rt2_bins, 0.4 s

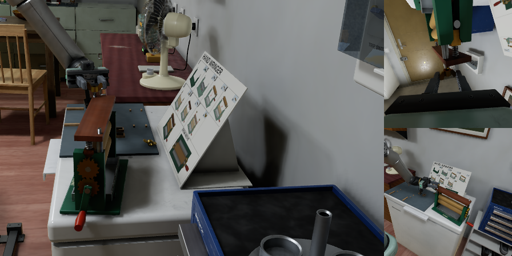R 501 -129 225, 17 -98 7, 99 17 1, 40. Base. Camera 489 -1316 563, 21 91 -36, 98 -21 6

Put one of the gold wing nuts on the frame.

0 128 127 123 128 128 128 177 128 128 128
